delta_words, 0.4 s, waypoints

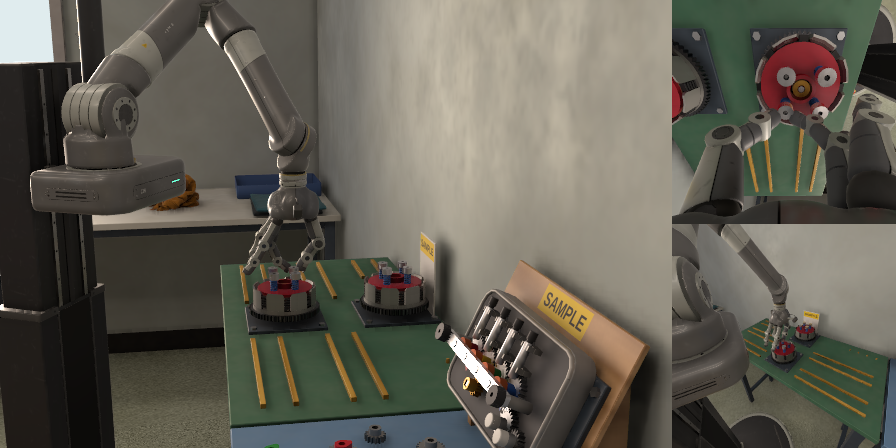R -96 472 1720, 0 100 1, -99 0 -10, 10, tips 0 -16 175, 30 103 173, 0 17 177, -30 95 176. Base. Camera 594, 0 22 98, 100 1 0

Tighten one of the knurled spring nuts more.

R right 2 up 1 near 2 cw 44 close 10t500515493i500506496m500475488r500500500 B500500500
